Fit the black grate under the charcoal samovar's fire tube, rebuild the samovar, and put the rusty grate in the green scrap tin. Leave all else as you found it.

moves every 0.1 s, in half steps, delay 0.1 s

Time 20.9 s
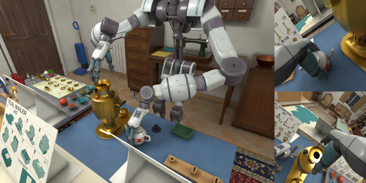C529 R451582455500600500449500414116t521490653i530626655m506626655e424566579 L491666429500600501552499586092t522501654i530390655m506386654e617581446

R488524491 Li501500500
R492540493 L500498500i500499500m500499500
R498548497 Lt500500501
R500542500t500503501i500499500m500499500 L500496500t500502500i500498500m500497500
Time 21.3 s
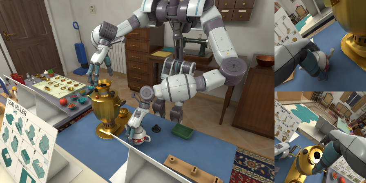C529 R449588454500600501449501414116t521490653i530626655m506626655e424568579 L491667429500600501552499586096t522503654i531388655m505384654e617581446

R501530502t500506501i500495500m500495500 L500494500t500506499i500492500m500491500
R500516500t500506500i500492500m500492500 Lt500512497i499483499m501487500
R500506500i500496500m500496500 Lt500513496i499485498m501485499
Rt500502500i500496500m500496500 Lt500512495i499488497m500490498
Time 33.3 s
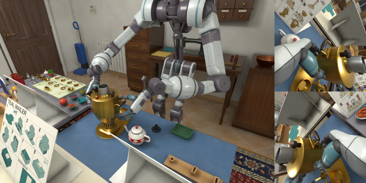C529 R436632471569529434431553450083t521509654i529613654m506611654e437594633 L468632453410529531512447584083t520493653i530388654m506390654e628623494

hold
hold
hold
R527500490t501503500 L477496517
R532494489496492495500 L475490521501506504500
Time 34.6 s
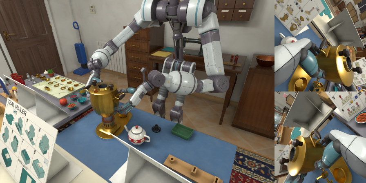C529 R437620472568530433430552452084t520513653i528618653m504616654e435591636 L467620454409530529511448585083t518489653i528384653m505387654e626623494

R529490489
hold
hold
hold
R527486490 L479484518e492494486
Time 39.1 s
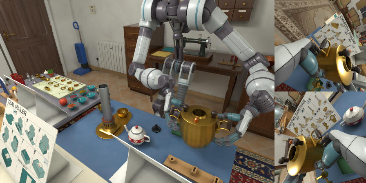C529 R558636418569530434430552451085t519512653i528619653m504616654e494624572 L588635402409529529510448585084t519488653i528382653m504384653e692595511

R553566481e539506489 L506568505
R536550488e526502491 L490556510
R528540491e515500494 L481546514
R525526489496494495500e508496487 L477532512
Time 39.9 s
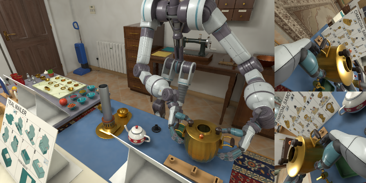C529 R563654416569530434430553451085t520510653i529616653m505614654e503626572 L593654399409530530510447584084t520489653i529383653m505386653e685603511

hold
R523500491 L472502513
hold
R521498492
R515498494t501501500i500491501m500495500 L479500508t502499501i501510502m501506501
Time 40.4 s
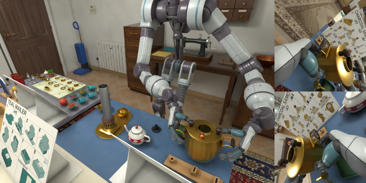C529 R563655416569530434430552451084t520509653i530615653m505614654e504627572 L593655399409530529510447584084t520490653i529384653m505387654e684603511

R505498496t501497500i500494501m500497500 L487500502t502503501i501506502m500503501
R491498502t501495500i500497501m500499500 L497500492t502505500i501504501m500501500
R477498509t501494500 L511498485t502505500
R466498518i500498501e453492514 L526498478t501504500m500499500
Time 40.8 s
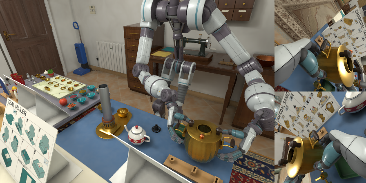C529 R561655416570528435432553450086t521506653i530613654m505612654e502626572 L594655398409528532512446583086t521494653i530387655m506389654e683603510

R462500523t500498500e453494520 L536496478t500498500i501500500m500502500
R475498516 L530492483499502498500t500493500i500499500m500506500
L523486483496504495500t500490500m500509500
L528472474491508492500t500489500m500510500
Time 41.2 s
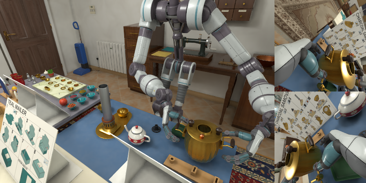C529 R555655420572528436433554449088t521503653i530612655m505612654e494626576 L600654394410528533514446583081t522492653i530388655m506392654e683602506

L540456463487510485500t500489500m500511500
R500500500 L545436457483514480500t500490500m500511500
L541420458478516477500t500491500m500511500
L526412468477518475500t500492500m500511500
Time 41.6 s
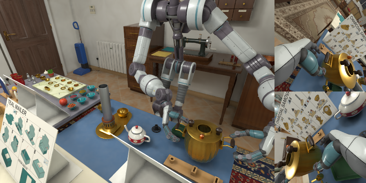C529 R555655420572527436433554448088t521503653i530612655m505612654e494625576 L608645386417542537515454587062t522479653i530387655m506406654e687595500

Rt500501500m500498501 L509412481477518475500t500492500m500510500
R494496505501500502500t500504500i500496500m500495501 L489412495477518475500t500492500m500505500
R484492512502498506500i500493500m500495500 L472412509477516475500t500501500i500503500m500501500
R466482525504494512500t500504500i500496500m500495500 L453416524478516474500t500492498i500511500m500503499
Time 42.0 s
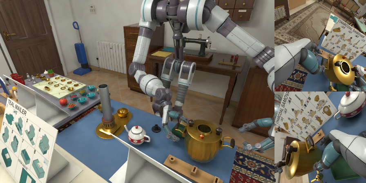C529 R555654421572528436433554449083t521505653i530610655m505609655e494625576 L610627383431562537519466592047t522469653i530387655m506417654e694582494

R448474538506490518500t500504500i500496500m500495500e421474514 L437422536479518475500t499500500i500503500m500501500
R433460547508486521500t500504500i500497500e396460514 L423434547479518478500t500498500i500502500
R423450551509484526500t500504500e388450513 L413446551480516480500t500500501i500503500
R423440551510484527500m500498500e388444510 L410458556484514482500i500508500
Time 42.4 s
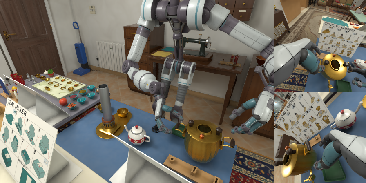C529 R543648429571541443430547446073t521510653i530604655m505603655e480621579 L597613391448579533525477594042t521468653i530393655m506418654e700570491

R424434548510484527500t501511499i500493499m500496499e392436505 L409468559485512483500i500510500
R425428543512484526500t500501500i500499500m500501500 L409476562487512485500i500511500
R427426539512482526500t500499500i500501500m500502500 L407482563487512485500i500511500
R429424535512482526500e412424495 L409490562488510487500i500511500
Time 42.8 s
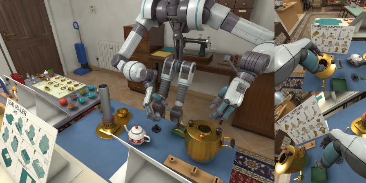C529 R527635439567558453427537442065t522516653i530601655m505602654e458609581 L579607404461588528531484594035t521467653i530406655m506418654e701562484

R431426531509484526500e419422495 L411496558489508488500i500504500
R435428526509486523500e428424493 L417500556490508490500t501487497i500506499m500504499
R441432524508486521500e438428493 L425502553491508492500t500499500i500502500m501500500e454544472
R439432522509486523500e441428494 L425508553492506493500i500504500m500499500e441578481
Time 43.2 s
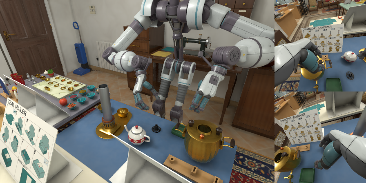C529 R513621446559571463428528437069t521513653i530603655m505603655e442594581 L561607416471593522535489593023t522461652i530415654m506419654e695556474

R434426521511486525500e444422494 L417512559491506492500t499506501e429588480
R427420519511486525500e444414494 L411512561490508490500
R421422518512484526500 L407516563490508490500
R419426518511484529500 L409520565493506490500
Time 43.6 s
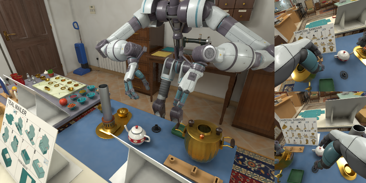C529 R499606451549583473430519432069t521513653i530603655m505603655e431579580 L544609427478596517539493592028t521466653i530418654m506417654e681573469

R418428513511484529500 L410522563493506490500
R414434511511484529500 L412524562491506492500
R412442508512482531500e467420502 L412528562491506492500
R406452504512482533500e470424502 L412530562493506490500
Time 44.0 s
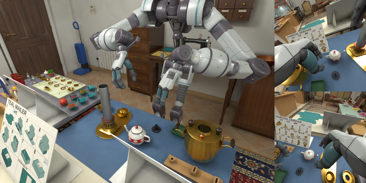C529 R481593454533593485435511425070t521513653i530603655m505603655e422563580 L526614441485598512543495590028t521466653i530418654m506417654e660590467

R406464500512482533500e475434503 L412530562494506492500
R403484497512484531500e482450506 L412536562494506492500
R406498494510484530500e488462507 L413534561492506493500
R420512492507486527500e492476506 L415534560492506493500
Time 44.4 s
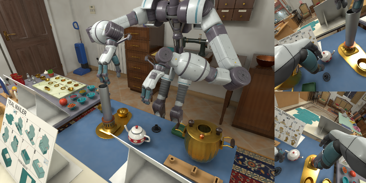C529 R460587455512599496443503418070t521513653i530603655m505603655e417549581 L507620453491599508546497589028t521466653i530418654m506417654e638601467

R445524496506490518500 L415538560492506493500
R470522497503494510500 L415538560492506493500
R489516498 L417538559492504493500e408524523
R497510500 L427534553495504494500e420518519
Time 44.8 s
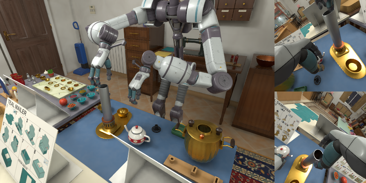C529 R449591454500600500449500414070t521513653i530603655m505603655e415546582 L490628466497600503550499587028t521466653i530418654m506417654e617609471

L444526541496504495500e440512517
L464520529e461510514
L478508514
L492506506498500501500
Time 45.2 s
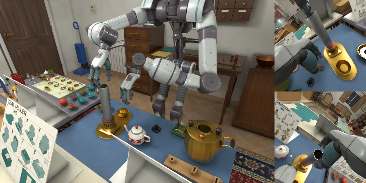C529 R449592454500600500449500414070t521513653i530603655m505603655e416547583 L479633473500600500551500586028t521466653i530418654m506417654e603612475

hold
L500500500
hold
hold
R500506500
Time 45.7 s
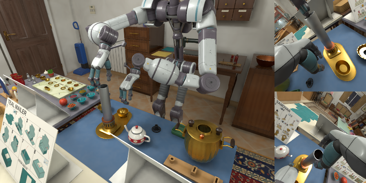C529 R449592454500600500449500414070t521513653i530603655m505603655e416547583 L479633474500600500551500586028t521466653i530418654m506417654e602612475

R500512500
R499526498
R499538498t500502500i500498500m500498500
R499540498t500505500i500495500m500495500
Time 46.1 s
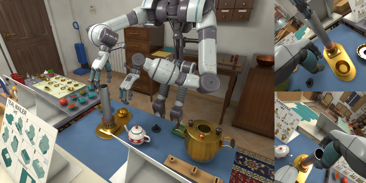C529 R449595454500600500449500414069t521513653i530603655m505603655e416548583 L479633474500600500551500586028t521466653i530418654m506417654e602612475

R502532499t500505500
R502520499t500505500i500495500m500495500
R501512502t500504500i500496500m500495500
Rt500501500i500498500m500499500
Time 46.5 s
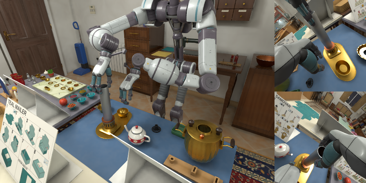C529 R449601453500600500449500414058t522519653i530597655m505598655e417552583 L479633474500600500551500586028t521466653i530418654m506417654e602613475

Rt500511499i500493499m500496499
Rt501520497i500487498m500493498
R500500500i500487498
Rt502524494i500483496m501492498
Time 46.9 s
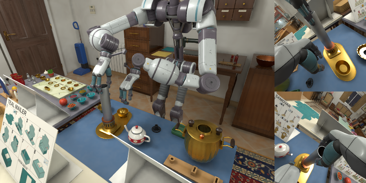C529 R449602453500600500449500414048t522525653i530593654m505594654e417552583 L479634474500600500551500586028t521466653i530418654m506417654e602613475

hold
Rt502526494i499480496m501488498
Rm500488498
Rt502526494
hold
R500496500
R500492500
R500480500
R500466500e495478496
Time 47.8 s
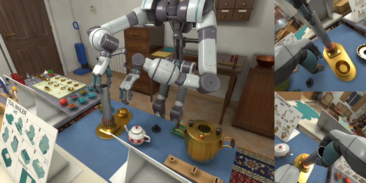C529 R449602453500600500449500414047t522525653i530592654m505593654e417552583 L479634474500600500551500586028t521466653i530418654m506417654e602613475

R500456500
R500452500
R500448500
R498440501
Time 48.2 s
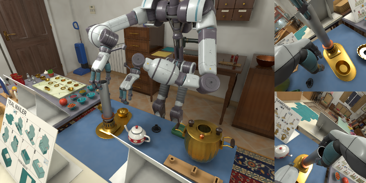C529 R449594454500600500449500414047t522525653i530592654m505593654e416548583 L479633474500600500551500586028t521466653i530418654m506417654e602612475

R490446507
R479460513
R464474522e487480527 L497500500
R449488532e485482543 L489502495
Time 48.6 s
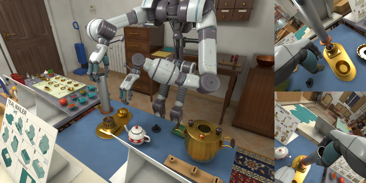C529 R447584455500600500449500414047t522525653i530592654m505593655e415544584 L479633473500600500551500586028t521466653i530418654m506417654e602612475

R434496541e484488556 L473508487
R426496544e486490565 L452512476
R424498546e487490564 L433518463
R429496542e491490559 L417520452500500500500
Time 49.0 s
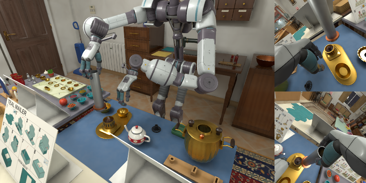C529 R434583462500600500449500414047t522525653i530592654m505593655e411541595 L473635471500600500551500586028t521466653i530418654m506417654e598612475

R442498535e493494548 L412524448
R453496527t501528493m501490497e494494536 L409522447
R469498518e496496525 L425526458
R483494510e499496513 L449524471
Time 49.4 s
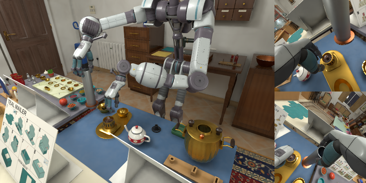C529 R421583470500600500449500414047t522525653i530592654m505593654e410540605 L455640460501600501551499586028t521466653i530418654m506417654e582609474

R493494508e499496506 L474522485
Re500498503 L491516494
L500510500
hold
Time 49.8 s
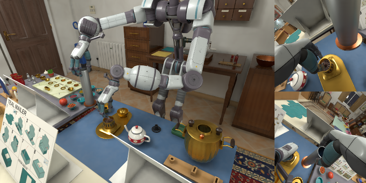C529 R419583472500600500449500414047t522525653i530592654m506593654e410540608 L448644456501600500551499586028t521466653i530418654m506417654e576607475

hold
hold
hold
L500506500
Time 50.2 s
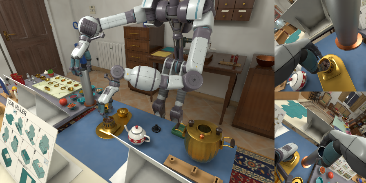C529 R419583472500600500449500414047t522525653i530592654m506593654e410540608 L448645456500600500551500586028t521466653i530418654m506417654e577608475

L500514500
L500524500
L498532501
L498534501
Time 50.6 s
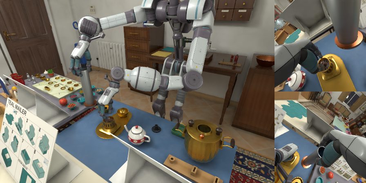C529 R419583472500600500449500414047t522525653i530592654m506593654e410539608 L447647456500600500551500586028t521466653i530418654m506417654e577608476

L500530500t500498500i500501500m500501500
R500496500 L500518500t500496500i500504500m500504500
L501510502t500496499i500502499m500501500
L501504502t501490497i500506498m500503499
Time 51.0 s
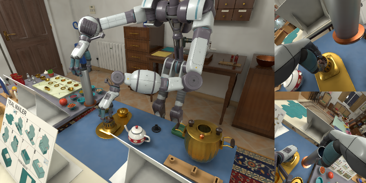C529 R419583471500600500449500414047t522525653i530592654m506593654e410539608 L447653456500600500551500586025t521464653i530419655m506419654e577610478

Lt501485496i500509498m500504499
Lt500503501i500498501m500500501
Lt499508502i500494502m500502501
Lt500504501i500498500m500499500
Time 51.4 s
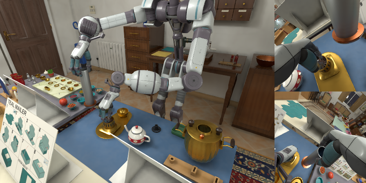C529 R419583471500600500449500414047t522525653i530592654m506593654e410540608 L447654456500600500551500586013t522457651i530424654m506422654e577610478

Lt501493499i500506499m500502499
Lt501486497i500510498m500503499
Lt501487496i500508498m500504499
Lt500492497
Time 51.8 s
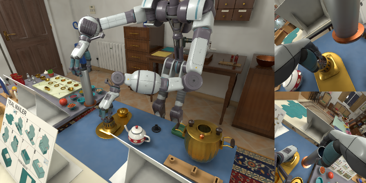C529 R419583471500600500449500414047t522525653i530592654m506593654e410540608 L447654456500600500551500586012t522456652i530425654m506423654e578610478

Lt500494498
Li499504499m501504499
Lt501494499
Lm500503499
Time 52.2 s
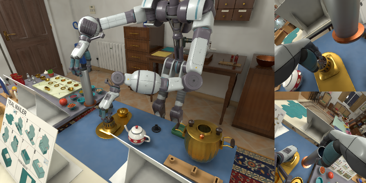C529 R419583471500600500449500414047t522525653i530592654m506593654e410540608 L447654456500600500551500586011t522456652i530426653m506423654e577610478

hold
hold
L500492500
L500480500
